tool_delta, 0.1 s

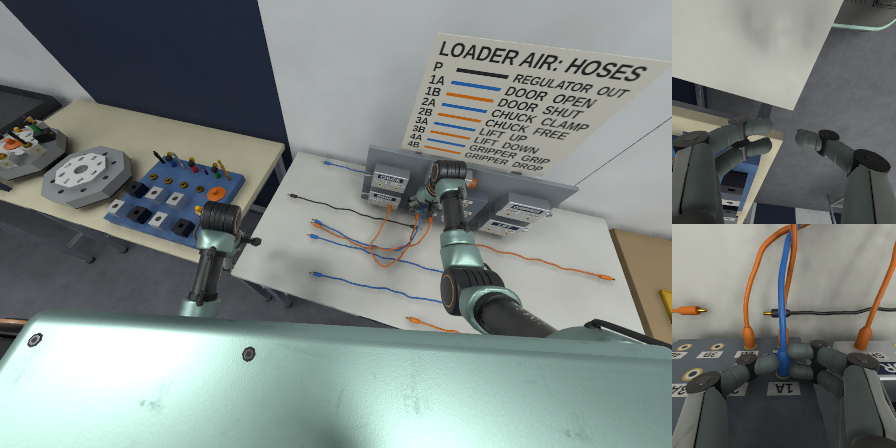R 314 687 459, 4 99 14, -97 0 26, 7, tips 0 -13 130, 12 10 131, -12 11 131. L -320 661 272, -26 97 1, -3 0 -100, 22, tips 0 20 129, 12 -19 130, -12 -19 131. Base. Camera 787, 0 86 50, 100 0 0

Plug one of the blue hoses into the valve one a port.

R489499497500498500493t500519486i500484490m500482490 L500499500500500500500t500501500i500499500m500500500 B500500500
